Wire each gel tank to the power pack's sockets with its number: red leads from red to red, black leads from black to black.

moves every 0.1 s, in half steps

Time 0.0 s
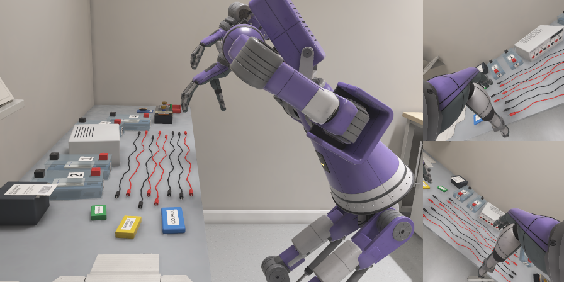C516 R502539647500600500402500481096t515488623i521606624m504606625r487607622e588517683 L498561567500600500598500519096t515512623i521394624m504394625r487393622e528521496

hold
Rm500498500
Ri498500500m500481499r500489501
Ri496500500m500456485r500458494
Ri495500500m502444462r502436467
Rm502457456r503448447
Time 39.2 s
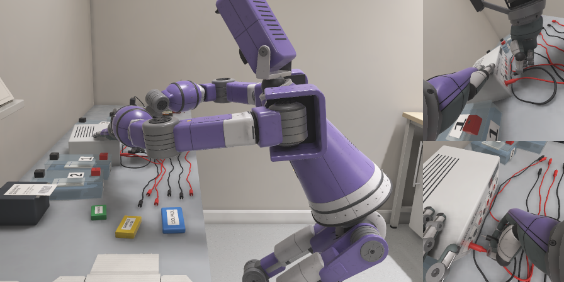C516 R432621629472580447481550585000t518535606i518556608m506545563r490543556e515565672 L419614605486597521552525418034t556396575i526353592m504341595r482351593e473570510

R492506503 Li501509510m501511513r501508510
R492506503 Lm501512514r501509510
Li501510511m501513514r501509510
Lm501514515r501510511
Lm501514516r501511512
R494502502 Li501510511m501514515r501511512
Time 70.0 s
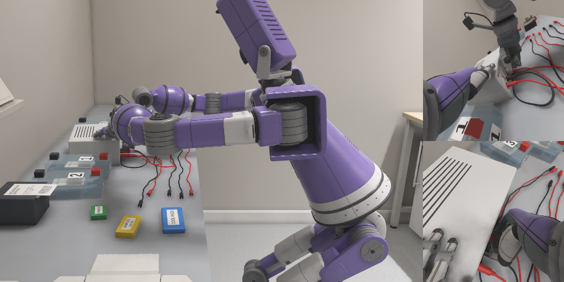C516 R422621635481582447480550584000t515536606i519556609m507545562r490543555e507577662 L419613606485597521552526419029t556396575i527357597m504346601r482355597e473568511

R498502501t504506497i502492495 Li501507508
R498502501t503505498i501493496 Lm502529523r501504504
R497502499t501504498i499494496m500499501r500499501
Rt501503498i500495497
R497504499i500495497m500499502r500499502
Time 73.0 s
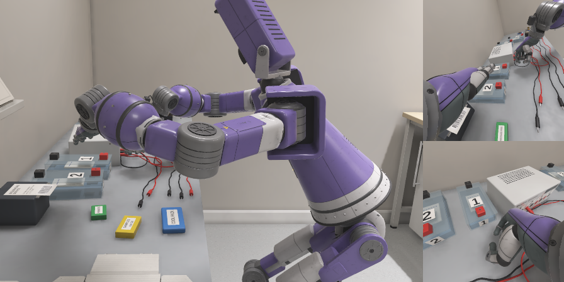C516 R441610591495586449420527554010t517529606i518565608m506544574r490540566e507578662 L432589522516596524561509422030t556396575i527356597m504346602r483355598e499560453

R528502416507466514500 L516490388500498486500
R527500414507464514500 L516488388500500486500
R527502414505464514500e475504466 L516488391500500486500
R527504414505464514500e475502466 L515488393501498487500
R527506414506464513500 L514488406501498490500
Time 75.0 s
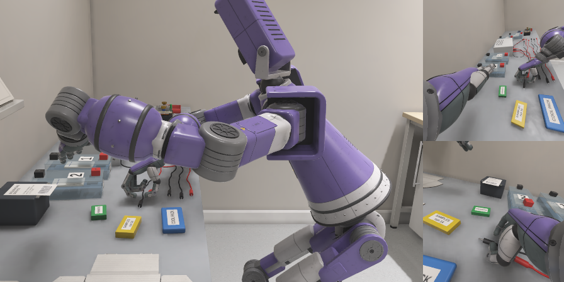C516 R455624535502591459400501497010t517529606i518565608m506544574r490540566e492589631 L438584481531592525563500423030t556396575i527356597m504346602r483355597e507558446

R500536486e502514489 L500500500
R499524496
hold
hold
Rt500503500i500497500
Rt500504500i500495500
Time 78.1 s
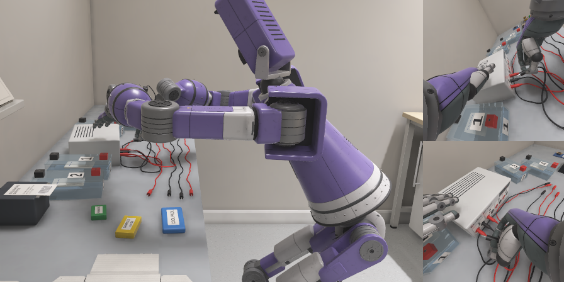C516 R439607623476584451454535582001t518535606i519556608m506545562r490543555e519576672 L421600599495599513554514417030t556396575i527356597m504346602r483355597e472559508

R476544601495538489500 L494550538
R473548586496532491500 L497552517
R468548567496526493500t500506497i501494497 L499548506
R466542540497516495500 L499542498
R467530520499508498500t501507496i502493496 L499540498m500501500e501514502
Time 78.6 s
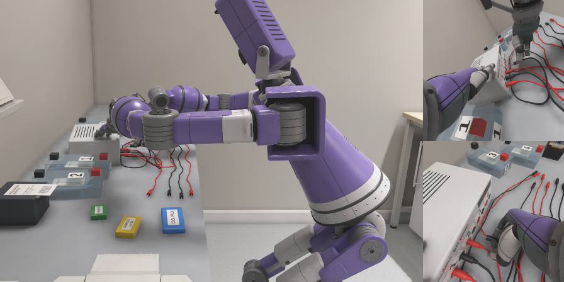C516 R431619643471583453480543588001t518535606i519556608m506545562r490544555e520579671 L420611605491599514553517417032t556396575i527355595m505343598r483354596e472565513

R477516506t501509496i502492495 L501546497i499500500m500502502r499501501
R489508502t501505498i501495497 L501550497i500501501m500504505
L499544498m500506508r499502503
R498502501500502500500 Li500504505m500508511r499503504
L500532500m500510512r499504506
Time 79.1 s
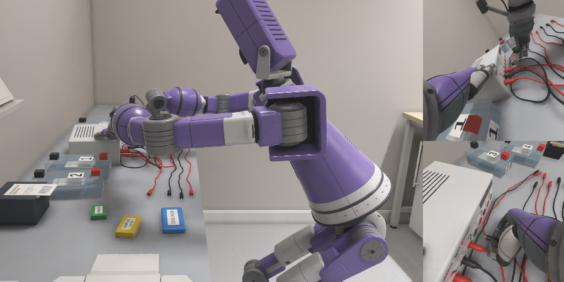C516 R429621643470583454481542589001t518535606i519556607m506545562r490544555e518580670 L420614605487597519552523418035t556396575i527352590m505340593r483350591e473568510

Li500505507m500511514r499505507
Li500506508m500510512r499506508
R489504502 Li500507509r499509511
R482504502500498500500 Li500508509m500511513r499510511
R479504502 Li500508510m500511513
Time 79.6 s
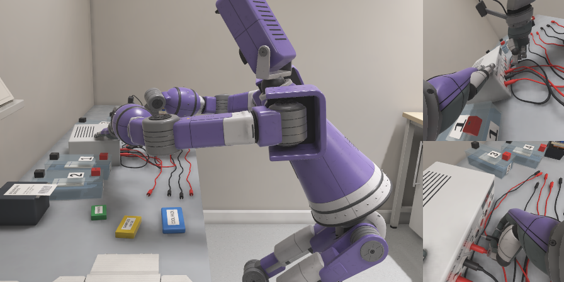C516 R427621643470583454480542589001t518535606i519556607m506545562r490544555e517580669 L420614605487597520552524418033t556396575i527354593m504342596r482352594e473568510

R481504501e486494493 Li500509510m500512513r500510510
R482504498 Li500510511m500512514r500510510
R483504500 Li500511511m501513514
R487502499 Lm501513514
Li500510510m501515515r500509510
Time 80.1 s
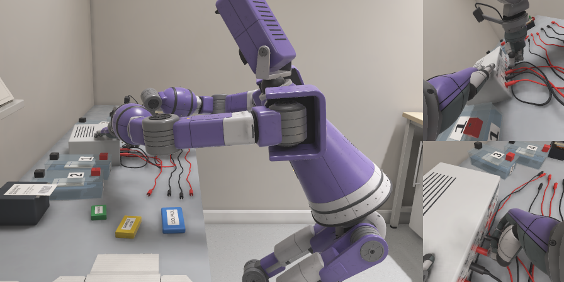C516 R424621643470583454480542589001t518535606i519556607m506545562r490544555e514580668 L420613606486597521551525418031t556396575i526356595m504344599r482355596e473568510

Rt501506497i501494497 Li500510510m501515515
Rt501507496i501493496 Li500510510m501515515
Rt501509496i501492495 Li500510510m501515515
Rt502510495i502490494 Li500511511m501515516r501509509
Rt502512494i503489493 Lm502516516
R499504503i503488493 Lm502517517r501509510
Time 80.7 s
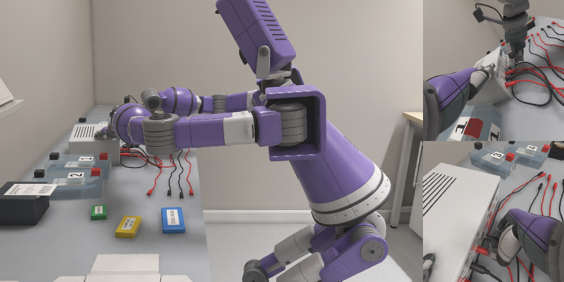C516 R424621643470583454480542589000t518535605i519556607m506545562r490544555e514580668 L420613606486597521551525418030t556396575i526357597m504345600r482355597e473568510

R502504503t502514494i503487493 Li501510510m502516516
R508504504t501511496i502490495 Lm502516516
R511502505t500506498i501494497 Lr501507508
R508502504 Lm501515515
Lr500508508
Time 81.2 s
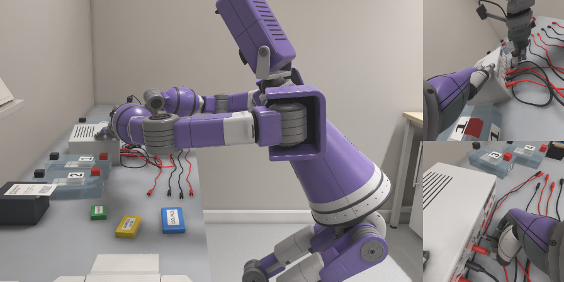C516 R427621643470583454480542589000t518535606i518556608m506545562r490544555e516580669 L420613606486597521552525418030t556396575i527357597m504345601r483355598e473568510

Rt501506497 Lr500509509
Lr500508507
Li500509509
Lm501515514r500507507
Lr500508507
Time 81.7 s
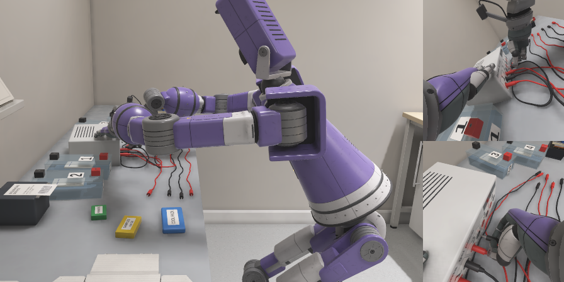C516 R427621643470583454480542589000t518535606i519556608m506545562r490544555e517580669 L420613606486597521552525418030t556396575i527357597m504345601r482355598e473568510

R496504501 Lm501516515
R491504501498502501500 Lm501518516
R488504501 Lm501519516
R487502499 Lr501507507
R489502498 Lm502519517
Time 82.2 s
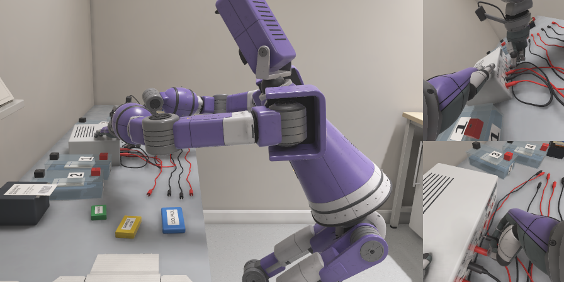C516 R425621643469583453481543588000t518535606i519556608m506545562r490544555e516580668 L419613606486597521551525418029t556396575i527357597m504346600r482356598e473568510

R489502498 Lr501507507
Li500508509
Lr500507508
Rt501507497i501493496
Rt501506497 Li500508508m501520518
Rt501507497
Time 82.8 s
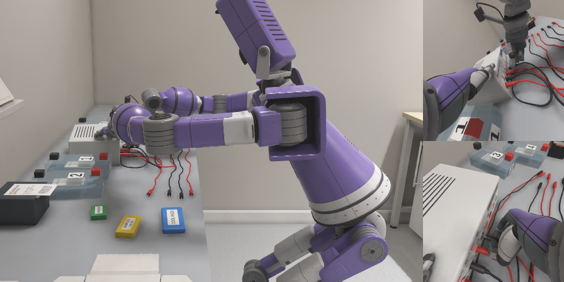C516 R425621643469583453481543588000t518535606i518556608m506545562r490544555e515580668 L420613606486597521552525418030t556396575i527357597m504346600r482355598e473568510

Rt501508496i502492495
R497504502t501510495i502490494 Lm502520518
R501504502t502512494i503489493 Lm502521519
R507504503t502510495i502490494
R511504505t501506497i501494497
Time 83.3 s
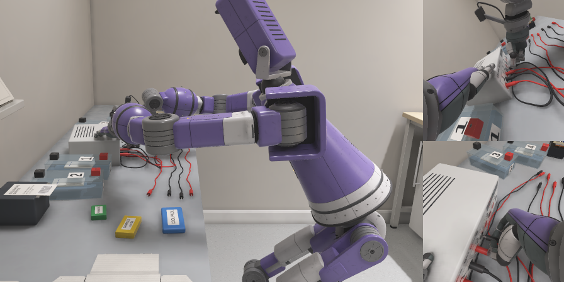C516 R425621643469583453481543588000t518535606i519556608m506545562r490544555e516580668 L420613606486597521551525418030t556396575i527357597m504346601r482356598e473568510

R509504506 Lr501507507
hold
Li500507507r501506507
hold
Lm501522519
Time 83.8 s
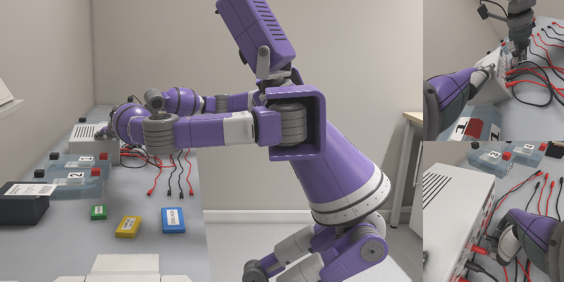C516 R427621643469583453481543588000t518535606i519556608m506545562r490544555e517580669 L420613606486597521552525418029t556396575i527357597m504346601r483355598e473568510

R496502501 Lr500507507
R492502498 Lr501508508
R489502498
R487504499 Li499507506m502522520r500506506
R488504501
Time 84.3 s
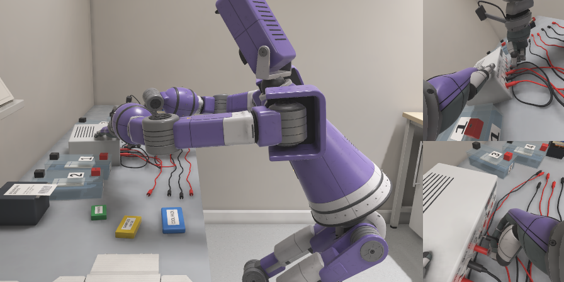C516 R426621643469583453481543588000t518535606i519556608m506545562r490544555e516580668 L420613606486597521552525418029t556396575i527357598m504346601r483356598e473568510

R488504501 Lm502523520r500505505
R490502499 Li500508507m502521519
Li500508508
Ri502493496
Rt501508496i502492495
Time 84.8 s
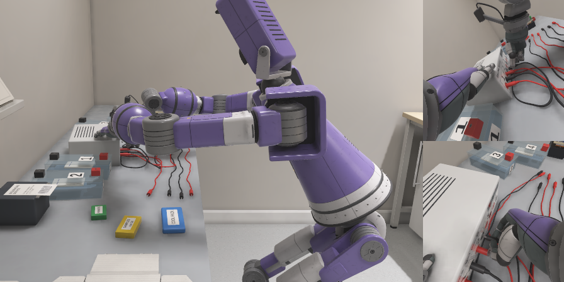C516 R424621643469583453481543588000t518535606i519556608m506545562r490544555e515580668 L420613606486597521552525418029t556396575i527357597m504346601r482355598e473568510

Rt501510495i502490494 Lm502521518
R497504499t501512494i501488493 Lr501505505
R501504502t502513493i502487492
R507502503t502511494i501488492 Lm502523519
R511500502t502512493i498486490 Lm502524519
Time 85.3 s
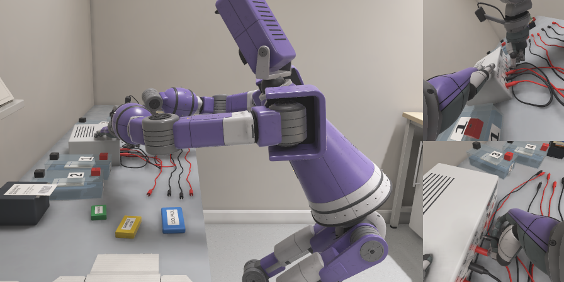C516 R425621643469583453481543588000t517536606i520557609m506545562r490544555e515580668 L419613606486597521552525418029t556396575i527357597m504346601r483356598e473568510

R509504503t502511494i502488491
Rt501507497i502492495 Lm501524520
R498504501t501505498i501493496 Lm501525520
Li499507508m501524520
Lm501525521
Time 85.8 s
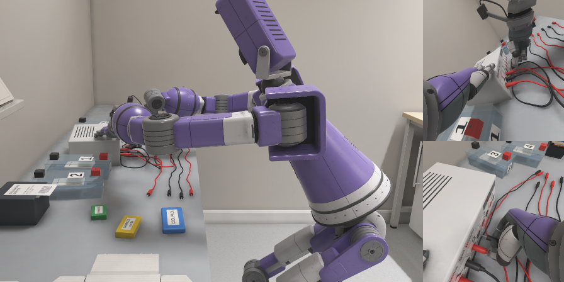C516 R427621643469583453481543588000t518535606i518556608m506545562r490544555e517580669 L419613606486597521552525418029t556396575i527357597m504346601r483356598e473568510

hold
R497502502 Li500506507r500504504
hold
Li500505506m502525521
hold
hold
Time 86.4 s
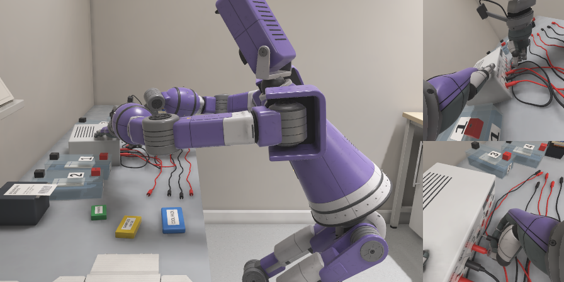C516 R427621643469583453481543588000t518535606i518556608m506545562r490544555e517580669 L420613606486597521551525418030t556396575i527357597m504346601r482356598e473568510

Li500506507m502526522r501504505
Li500505506
Li500506506
R493504500499498503500 Li500505505
R490502499498496504500 Li500506506
R487502499499496503500 Li500505504m502526521
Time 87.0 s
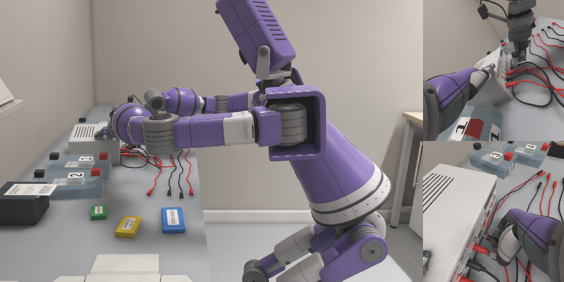C516 R426620643468582452479543588000t518535606i518556608m506545562r490544555e517580669 L420612606486597521551525418029t556396575i527358599m504346602r483356599e473568510

R487502499 Li500504504r500503503
R486504497 Li500504503
R487504499 Li500504503
Li500504502
Li500503501
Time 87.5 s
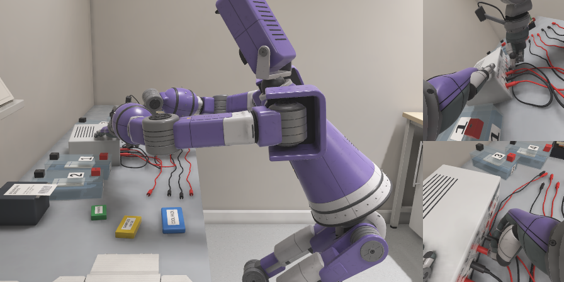C516 R424620642468582453478542588000t518535606i518556608m506545562r490544555e516581668 L420613606486597521551525418029t556396575i527357598m504346602r482356598e473568510

Rt501507497i502492495 Li500502500r500502503
Rt501508496i502491494 Li500503501
Rt502512494i503488491m500500501 Li501500499r500503503
Rt503518490i504482487r500499501 Lr500503503
Rt503520488i504481485 Li501499499
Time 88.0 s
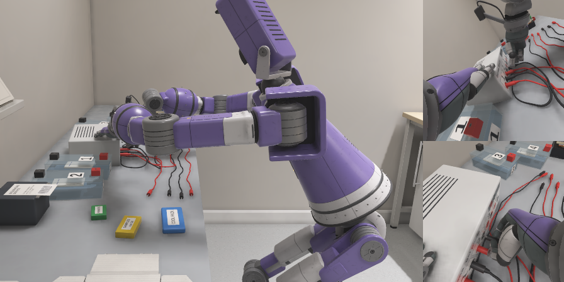C516 R424620642468582453478542588000t517535606i518556608m506545563r490543556e516581668 L420613606486597521552525418030t556396575i527357595m504345600r482354597e473568510

R492504498t503521488i505480485 Li500503504
R489502498t504523486i506478483 Lr501504504
R486502497m500500499r500501499 Li500503505m502528522
R482502498i505478482 Li500500501
R482502498 Li500501502
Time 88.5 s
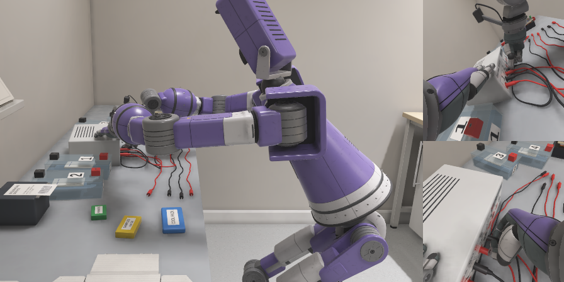C516 R423621642468582453478542588000t517536606i518557608m506545562r490543556e514581667 L420613606486597521552525418030t556396575i527356596m504345600r482355597e473568510

R481502496 Li500503504m502528523
R478502496 Lr500504504
R477502494 Li499504505m502529523
R481502496 Lr500504505
R483502497t505522485i505478483 Lm502530524r501505505
hold
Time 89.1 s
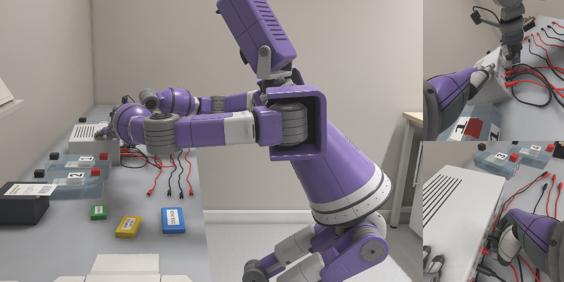C516 R421621642468582453479542588000t515536606i518557608m506545562r490544555e512581666 L420613606486597520552525418030t556396575i526356596m504346600r482355597e473568511

R483502497498498501500 Lm502529523
Lr501505506
Li500504504r501505506
Rt505520486i505479484 Lm503529523
R489502498t505516490i504483488 Lr501504505
R492502498t504512493i503486491m500501499 Lm503528523
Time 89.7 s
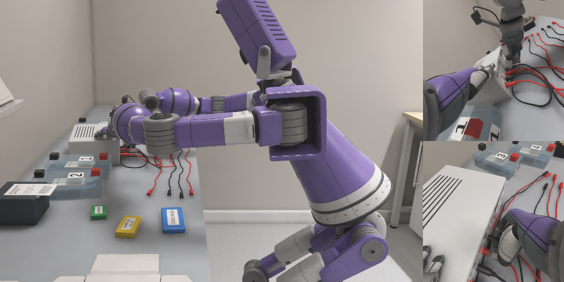C516 R421621642468582452478543588000t515536606i518557608m506545562r490544555e513581666 L420613606486597521552525418030t556396575i527357597m504346601r482355598e473568511

R494502499t503507496i502491494 Li500504505
R497502499t503505498i502493496e503492505 Lr501504504
R500502500t502504498i501494496m500500501 Lr501503504
Rt502503499i501495497 Li500504504
Rt500502499m500499502r500499501 Lm502529523r501504504
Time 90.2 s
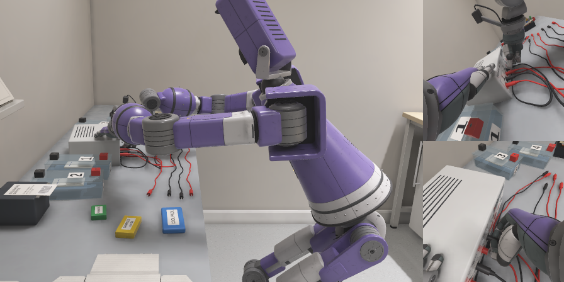C516 R422620642468582452478543588001t517536606i518557608m506546562r490544555e513580667 L420613606486597521552525418030t556396575i527357597m505346601r483355598e473568510

Ri501496498m500499502r500499502 Lr500504504
Rt500501499m500499503r500499503
Rt500501500i500497499m500499503r500499503
Li499503504m502530523r500504504
Rt500501500i500499500m500500499r500500499
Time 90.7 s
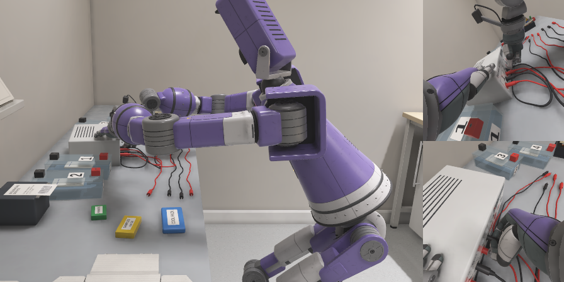C516 R422620642468582452478543588001t517535606i518557609m506544566r490542559e513580667 L420613606486597521552525418030t556396575i527357597m505346601r483355597e473568510

Rt500500499i500501500
Rt500499500
Rt500498500i500502499 Li499502503
Rt500497500i500502499
R499500503t500494500i500507499m500500501r500500501
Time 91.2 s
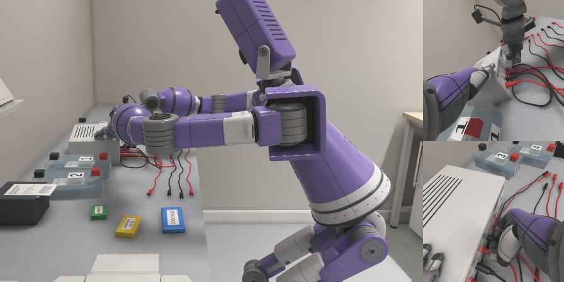C516 R422620642468582452477543588005t517532606i518560608m506544564r490542557e513580667 L420613606486597521551525418030t556396575i527356597m505346601r483355598e473568510

R513478508500498500500t500496501i499506500m500499505r500499504
R531454513501494502500i499504500m500499507r500499505 Li499503503m502530523
R551444497505484504500m500500506r500499506
R565448471507472507500m500500505r500499505 Li499502502
R567458450508466509500
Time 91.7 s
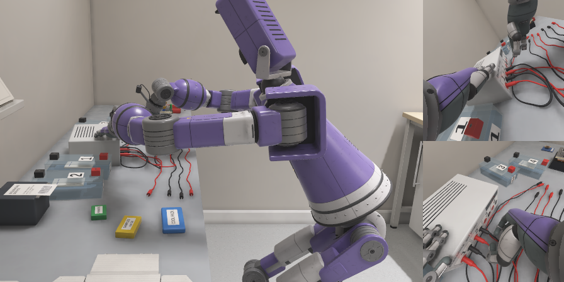C516 R434608639471582451464538585010t517529607i517565608m506543572r490541565e521576673 L420613606486597521551525418030t556396575i527356597m504346601r482355598e473568510

R564472438508464509500m500500502 Li499503502
R557480428510462508500r500500501 Lr500503503
R554486423510462508500e514490510
R549492419508462509500m500500501 Li499504504
R545494417508462509500
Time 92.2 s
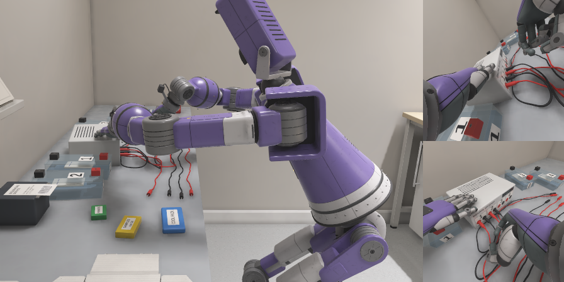C516 R449603619480585451434526571010t517529607i517565608m506543574r490540566e527574677 L420613606486597521551525418029t556396575i526357596m504346601r482355597e473568510

R541498414508462509500 Lr500504504
R537500412509464510500 Li500503504
R533506410508464509500
R529510408508464509500e460512474 Li500504504r500503504
R522514408508464509500 Li500503504
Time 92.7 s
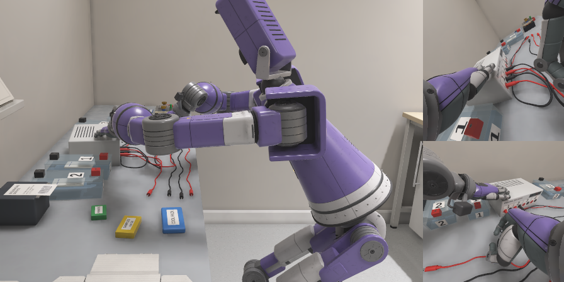C516 R459604595488588454413513547010t517529607i517565608m506543574r490540566e520578672 L420613606486597521551525418029t556396575i527357597m504346601r482355597e473568510

R516518405509462510500 Lr500504505
R510526407508462509500 Li500502503r500504504
R502534407508464509500
R493542415508468509500
R489546426506472508500e469526454
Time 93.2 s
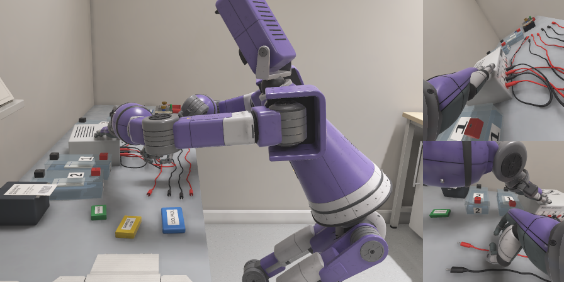C516 R461612571495591459402502518010t517529607i517565608m506543574r490540566e508585659 L420613606486597521551525418030t556396575i527356597m504346601r482355598e473568510

R489544445503480505500 Lr501503504
R491536462502488503500
R493522483 Li499503503
Lr500503503
Lr500502503
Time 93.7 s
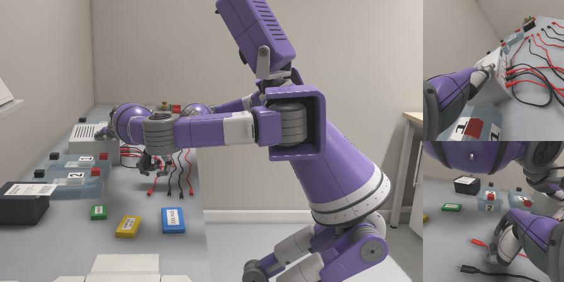C516 R460618564496591460401500510010t517529607i517565608m506543574r490540566e504589653 L420613606486597521551525418030t556396575i527357597m504346601r482355598e473568510

hold
Lr500503503
hold
Lr500502502
R498500501 Lr500503503
